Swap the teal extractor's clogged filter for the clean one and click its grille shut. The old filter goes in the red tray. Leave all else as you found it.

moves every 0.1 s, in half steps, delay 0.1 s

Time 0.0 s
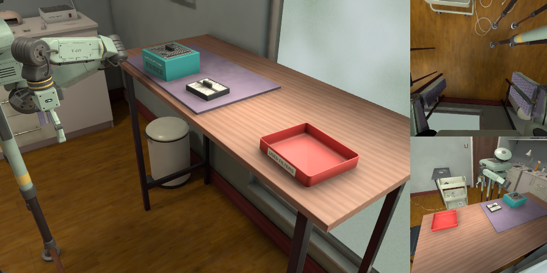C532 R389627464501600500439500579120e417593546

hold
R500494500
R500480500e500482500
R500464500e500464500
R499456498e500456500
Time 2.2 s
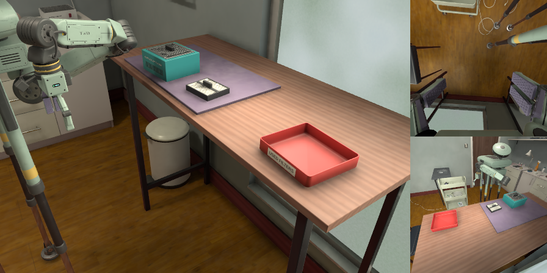C532 R404612455501600500439500579120e432578536

B514460500
B514460499
B513461499
B512464500
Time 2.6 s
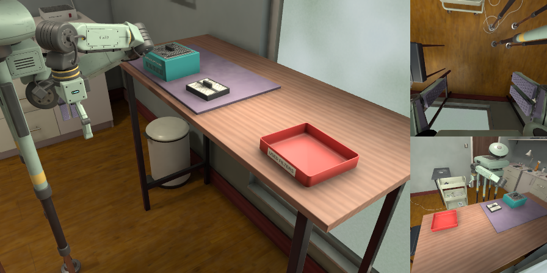C532 R419612444501600500439500580120e448578526

B512467500
B510472500
B508477500
B506482500
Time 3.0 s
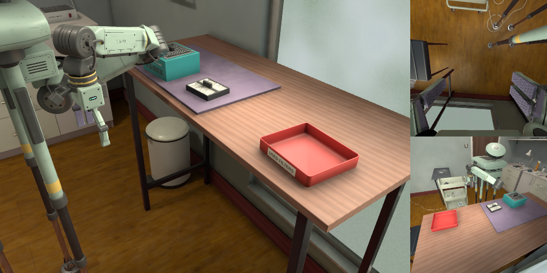C532 R430612437501600500439500580120e457578520

B504489500
hold
hold
hold
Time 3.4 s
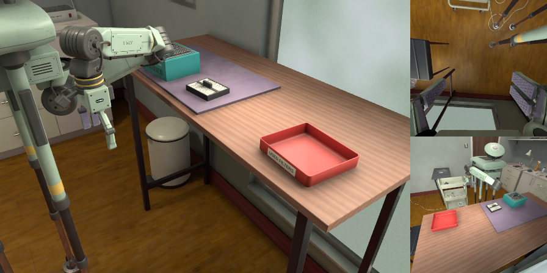C532 R433612435501600500439500580120e462578517

hold
hold
hold
hold
R503494510500500500460
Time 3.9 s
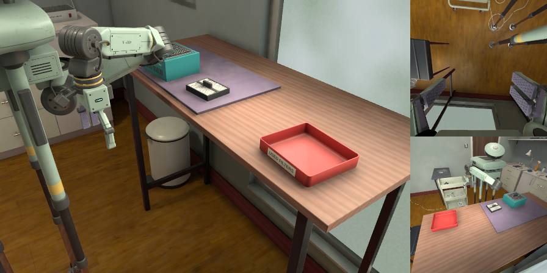C532 R433612435501600500439500580120e461578517

R509488525500500500460
R517476546500500500460
R523466565500500500460
R529460583500498500460
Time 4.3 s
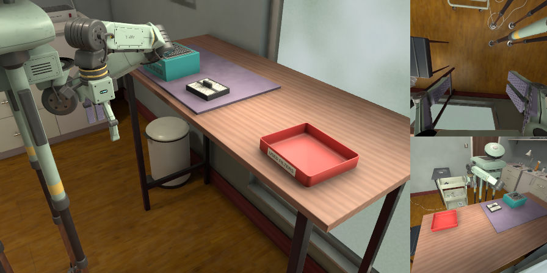C532 R436607444501600500439501580101e460579526

R531460590500498500460e468490590
R533460594501500502460e458484596
R532462592501500502460e450484593
R533464594502500499467e452494585
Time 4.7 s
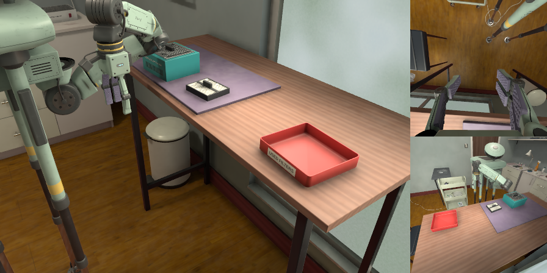C532 R443599464500600499439501579064e452577546

R532466597502498499500e447496581
R532468597e432486583
R532472597e416474578
R532474599e407472574
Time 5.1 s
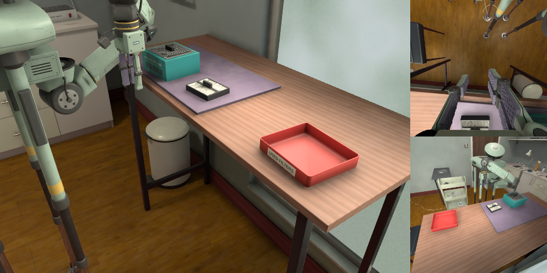C532 R451592486500600500438501579040e438575564

R531476598e407474563
R532480599e409476550
R532482599e413480541
R533484601e418480531
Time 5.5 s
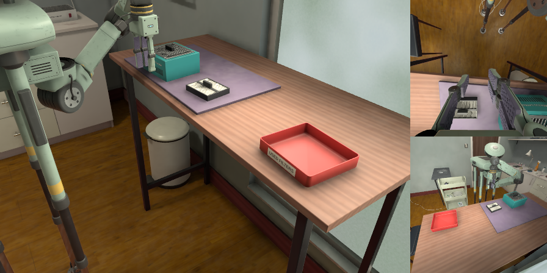C532 R457588505500600500438500579040e423571574

R532488597e430484522
R530490593502498499500e440486516
R527492584e453490511
R519496561e469492506
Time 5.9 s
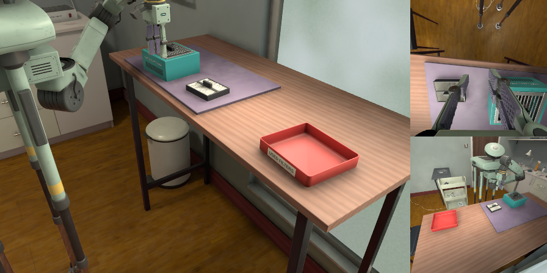C532 R464585526500600500438500578040e407568580

R513498539e481496504
R507498521e491498501
R505500509e496498500
R502502503
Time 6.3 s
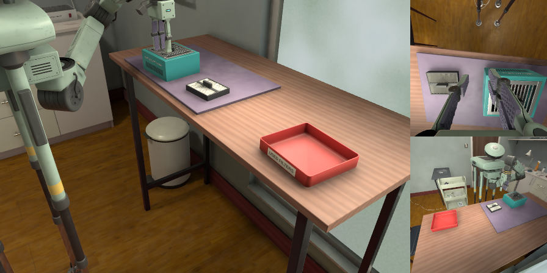C532 R466584534500600500438500578040e402567581

hold
R500500500
hold
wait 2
R500500504500492500500
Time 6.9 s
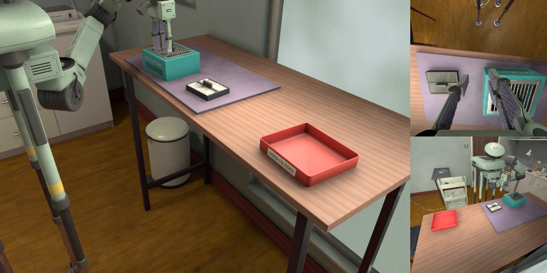C532 R466584534500600500438500578040e402567581

R501500513500482500500
R501500525500468500500
R500500537500454500500
R500498544500444500500
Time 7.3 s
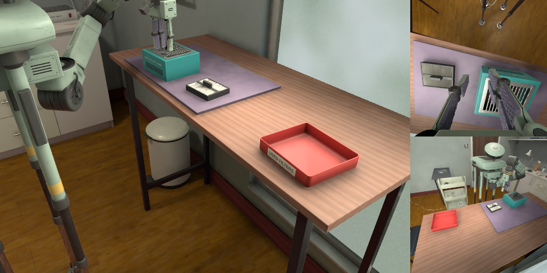C532 R466584539500600501421500561040e398565581

R500498548500438500500
R500500548500438500500e472494500
R501500550500436500500e480500502
R503500549500438500500e483502503
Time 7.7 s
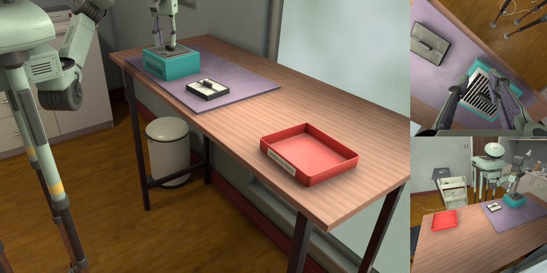C532 R467584550500600500402500518040e392564581

R501498550500436500500e486500503
R501498550500436500500e488502503
R500500548500438500500e489500502
R501500546501442502500e491500501
